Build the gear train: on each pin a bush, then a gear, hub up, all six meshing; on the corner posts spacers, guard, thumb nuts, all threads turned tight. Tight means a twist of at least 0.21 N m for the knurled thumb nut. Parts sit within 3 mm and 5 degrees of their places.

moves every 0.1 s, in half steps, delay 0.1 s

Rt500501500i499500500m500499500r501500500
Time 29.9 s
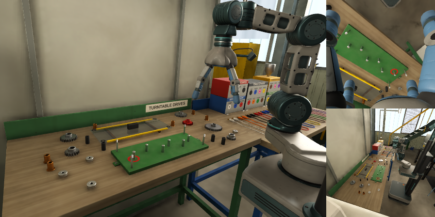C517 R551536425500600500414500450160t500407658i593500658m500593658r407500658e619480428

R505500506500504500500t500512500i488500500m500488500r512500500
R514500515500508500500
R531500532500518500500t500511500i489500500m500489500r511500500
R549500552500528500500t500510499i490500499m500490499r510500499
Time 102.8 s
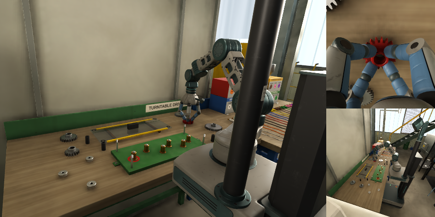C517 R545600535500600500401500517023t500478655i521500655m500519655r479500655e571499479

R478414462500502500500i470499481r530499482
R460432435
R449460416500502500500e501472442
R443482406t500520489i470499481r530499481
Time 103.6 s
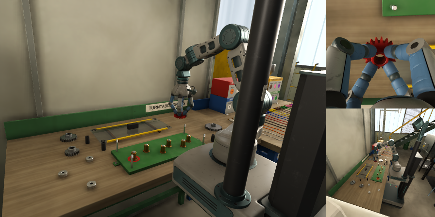C517 R527583506500600500402500520023t500478655i521500655m500519655r479500655e571487459

R441498403i470498481r530498481
R441498403i470498481r530498481
R440498404498502499500i470498481r530498481
R440498404i470498481r530498481
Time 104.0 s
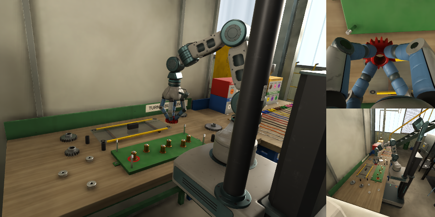C517 R515583486500600500402500521023t500478655i521500655m500519655r479500655e569484452

R441500403i470498481r530498481
R441498403499502502500i470498481m500472483r530498482
R441498403i470498481r530498481
R441498403i470497481r530497481e467508481
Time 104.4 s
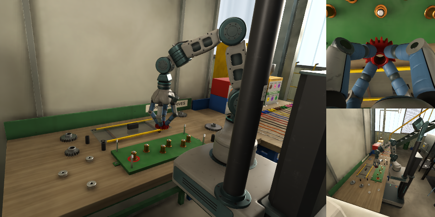C517 R503583465500600500403500523023t500478655i521500655m500519655r479500655e564483448

R441500403i470497481r530497481
R443498401500502500500i470497481r530497481
R439498403499502502500i470497481r530497481
R440498404i470497481r530497481
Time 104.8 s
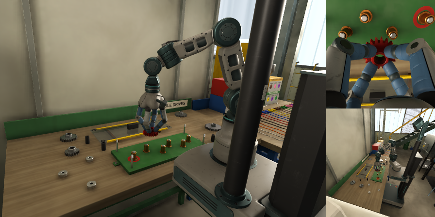C517 R491583445500600501403500524023t500478655i521500655m500519655r479500655e556484444

R445498408499502502500i470497481r530497482
R451498417i470497481r530497482
R462498436i470497481r530497481
R477498459i470497481r530497481
